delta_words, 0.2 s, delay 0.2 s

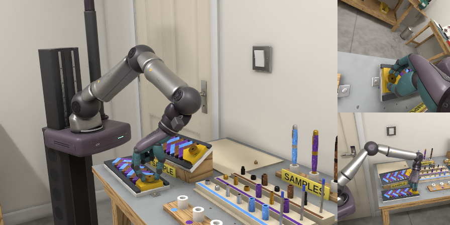R -71 390 939, 0 100 -1, -100 0 3, 21, tips 14 28 124, 24 63 126, 6 63 125, -9 40 58, -21 40 53. Base. Camera 1295, -1 22 98, 100 4 0

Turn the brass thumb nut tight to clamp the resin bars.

R down 1 tipaway 1 cw 8 close 15t504506499i499496499m500498499r499502499l500501499 B500500500
